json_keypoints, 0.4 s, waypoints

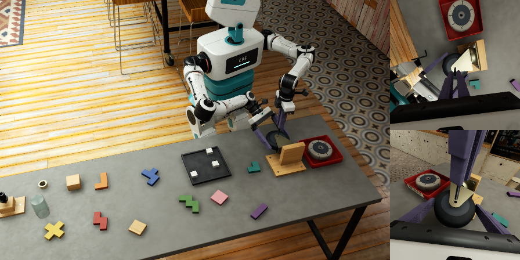R 510 -27 928, 82 17 -55, 20 -98 0, 128. L 506 -26 1032, 1 0 -100, 92 -38 1, 12. Base. Camera 1441 -1108 2342, -60 38 -70, 54 84 0
{"right": {"points": [411.3, -47.6, 993.1, 495.0, 45.1, 927.7, 524.5, -99.9, 927.4]}, "left": {"points": [505.1, -26.1, 1152.4, 520.5, -32.3, 1032.5, 491.1, -20.1, 1032.3]}, "base": [0.0, 0.0, 0.000]}

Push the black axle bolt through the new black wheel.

{"right": {"points": [413.1, -46.8, 991.0, 498.7, 36.9, 925.7, 524.5, -90.1, 925.3]}, "left": {"points": [504.7, -26.2, 1151.8, 518.0, -31.4, 1031.9, 493.0, -21.0, 1031.7]}}
